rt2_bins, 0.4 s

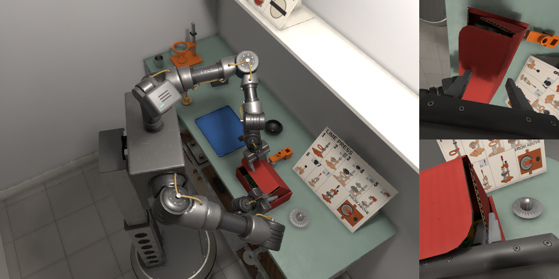R 531 -98 110, 86 25 -44, 26 -96 -5, 2. L 484 27 211, 24 -18 -95, 93 32 17, 70. Base. Camera 107 -714 1531, 11 57 -81, 98 -19 0

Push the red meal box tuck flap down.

0 128 129 128 129 127 128 213 128 128 128 128 128 128 93 128 128 128
